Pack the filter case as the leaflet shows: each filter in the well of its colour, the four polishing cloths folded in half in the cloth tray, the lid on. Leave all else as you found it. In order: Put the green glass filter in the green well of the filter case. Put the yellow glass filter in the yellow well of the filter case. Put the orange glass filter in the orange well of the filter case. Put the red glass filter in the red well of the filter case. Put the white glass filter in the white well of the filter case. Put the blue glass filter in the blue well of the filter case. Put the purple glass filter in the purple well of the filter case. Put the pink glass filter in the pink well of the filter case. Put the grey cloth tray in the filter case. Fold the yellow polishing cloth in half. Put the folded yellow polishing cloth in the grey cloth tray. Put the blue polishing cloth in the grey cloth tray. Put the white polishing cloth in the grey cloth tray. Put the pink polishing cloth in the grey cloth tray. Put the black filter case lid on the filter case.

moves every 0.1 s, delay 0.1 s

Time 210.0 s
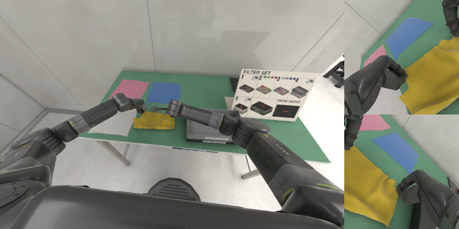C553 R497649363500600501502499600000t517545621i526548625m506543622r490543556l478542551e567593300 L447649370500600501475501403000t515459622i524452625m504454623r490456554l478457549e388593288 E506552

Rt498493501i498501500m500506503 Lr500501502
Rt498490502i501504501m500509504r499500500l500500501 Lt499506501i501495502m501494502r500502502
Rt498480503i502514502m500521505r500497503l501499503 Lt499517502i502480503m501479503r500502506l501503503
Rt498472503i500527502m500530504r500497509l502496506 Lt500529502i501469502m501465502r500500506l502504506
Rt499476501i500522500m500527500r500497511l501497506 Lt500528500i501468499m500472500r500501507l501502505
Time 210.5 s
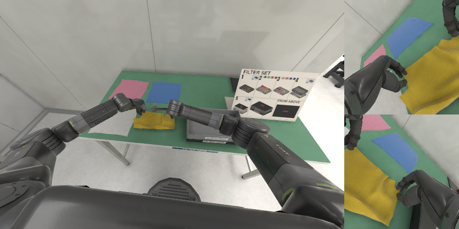C553 R497649363500600501502499600015t515530623i526560627m506560626r490542556l478542551e567593300 L447649370500600501475501403020t514473625i526438628m506438627r490459559l478460552e388593288 E506552

Rt500486500i499517499m500517499r500499508l500499505 Lt501517499i498479497m500480498r500500504
Ri498508499r500501503l500500503 Ll500500502
Rr500500501 Lr500500502
Ri499501499l500500502 Ll500500502
Rt501501500m501499499 Lr500501501
Lr500501501l500500502
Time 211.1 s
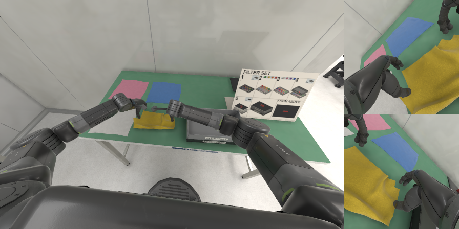C553 R497649363500600501502499600056t515511624i524581626m506582626r490540566l478539559e567593300 L447649370500600501475501403070t515496624i524411625m506411625r490459565l478461558e388593288 E506552

hold
hold
R500500496 L501500498
R499501493500499500500 L501501496499499500500
R499502491 L501502495498498500500
R499502490499499500500 L502503494498498500500
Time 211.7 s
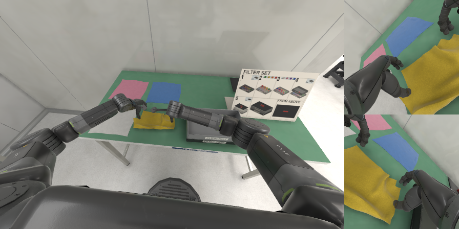C553 R497650361500600501501499600054t515512624i524582625m507581625r490540566l478539559e567593299 L447650369500600500476500403070t515496624i524411625m506411625r490460566l478461560e388593287 E506552

R499502490 L502504494498498501500
R498502490499499501500 L502504495498498501500
R498504492 L501504497
R499506494 L500505498
R500507497 L500506498
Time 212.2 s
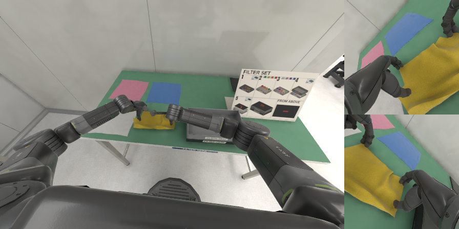C553 R496652357500600499500501600054t515512624i524582625m507581625r490540566l478539559e568595298 L447652367499600497479497402070t515496624i524411625m506411625r490460566l478461560e389594288 E506552

R501507498 L501506499
R501506499 L501505499
R501505499 L501504499
R501504499
R501503499499500500500
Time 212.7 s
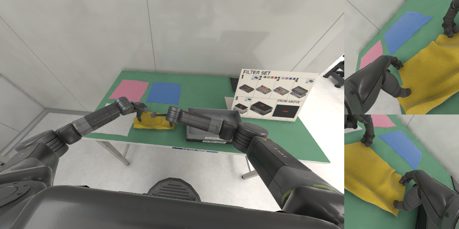C553 R495655357500600500500500600054t515512624i524581625m507581625r490540566l478539559e567597298 L447655368499600498479498402070t515496624i524411625m506411625r490460566l478461560e389595287 E506552

hold
Rt500500501
Li500500501m500499501
Rt500505500i500495500m500496500 L501502498t500494500i500507500m500505500
R501503498 Li500506500
R501503497m500495500 L501502497t500494500m500505500
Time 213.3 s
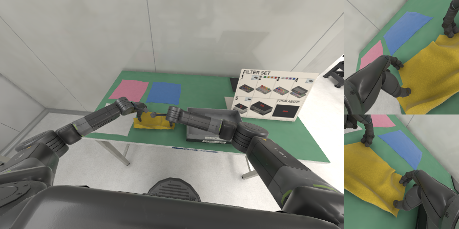C553 R495655358499600500500500600052t515513624i524581625m507579625r490540566l478539559e567597298 L447655368500600498479498402065t515493624i524413625m506412625r490460566l478461560e389595287 E506552

Rt500505500i500495500m500496500 L500502496t500495500i500506500m500505500
R501503496m500496500 L500502495t500496500m500505500
R501503495t500505500m500496500 L500502494t500496500
Ri500495500m500496500 Lt500496500i500505500m500505500
R501503496t500505500m500496500 L500502495t500496500i500505500m500505500
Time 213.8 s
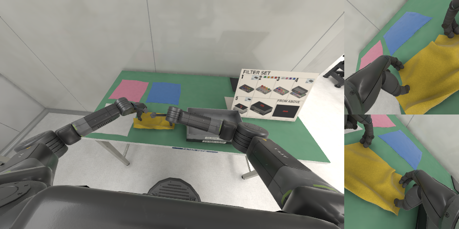C553 R495655357499600500500500600044t515517624i524579625m507572625r490540566l478539559e567597297 L447655367500600498479498402054t515486624i524418625m506415625r490460566l478461560e389595287 E506552

Ri500495500m500496500 L500502495t500497500i500505500
R501504496t500505500m500496500 Lt500497500i500505500m500505500
R501504496t500505500i500495500m500496500 L499502495t500497500i500505500m500505500
R501504495t500505500i500499500m500496500 Lt500497500i500505500m500505500
Rt500506500m500496501 L499502495t500497500i500505500m500505500
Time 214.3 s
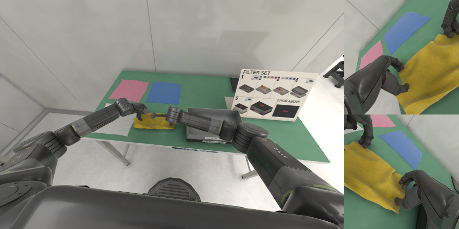C553 R495654356499600500500500600037t515520625i524578626m507566625r490540566l478539559e567597297 L447655366500600498479498402046t515481624i524420625m506421625r490460566l478461560e388595286 E506552

R501504496t500506500m500496501 Lt500497500m500505500
Rt501506500i500499500m500495500 L500502496t500497500i500505500m500505500
R501504496t501507500m500494500 L500502496t499497500i500505500m500505500
Rt501503499m500494499 L500502495t499497500i500506500m500505500
R502504496i500499500m500494499 Lt500497500i500501500m500505500
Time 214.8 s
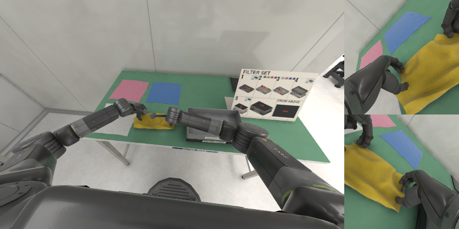C553 R495654355499600499500501600031t514524625i524580626m507559626r490540566l478539559e567597297 L447655366500600498479498402038t515477624i524421626m506427625r490460566l478461560e388595286 E506552

Rm500493499 L500502496t500496500m500505500
Rt501501500i500499500m500495500 L500502495m500505500
R501504496t501500500i500499500m500495500 Lt500496500i499501500m500505500
Rm500495500 L500502496t500496500i499501500m500505500
Rt501501500i500499500m500499500 L500502496t500496500i499500500m500505500
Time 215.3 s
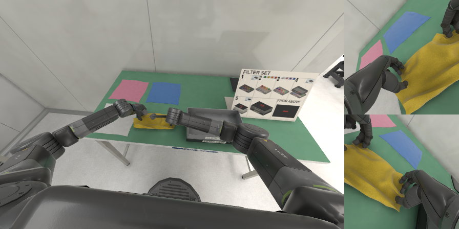C553 R495654355499600500500500600026t514525624i524581626m507551626r490540566l478539559e568598297 L447655365500600498479498402030t515472624i524419626m506435625r490460566l478461560e387595285 E506552

Rt501511498i499494500m499495497r500500499l501500499 Lt500496500m500506500
R501504496t502522494i499488499m498490494r500500497l501500497 Lt500496500m500506500
Rt503528490i499484497m498487492 Lt500496500m500502499
Ri499484497m499490494r500500497l500500498 Lt500496500
Rt501518493i499489498m499488494r500500497l500500498 Lt500496500
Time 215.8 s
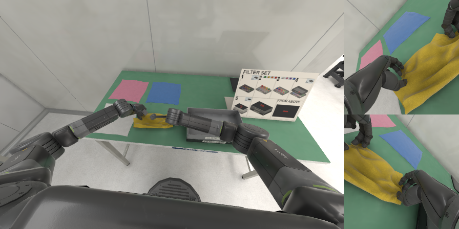C553 R495655355500600500500500600004t518540621i523570624m506547623r490540563l479540556e568598297 L447655364500600498479498402024t515467625i523419626m506437626r490460566l478461560e387595285 E506552

Rm498487494r500500497l501501498 Lt500496500
Rt499514495i500496500r500500497l501501498 Lt500495500i501500500
Rt498515493i500496499r500500497l500501498 Lt500495500
Rt498516493i500495499m498487493l500500498 Lt500494500
Rr500501498l500500498 Lt500492499
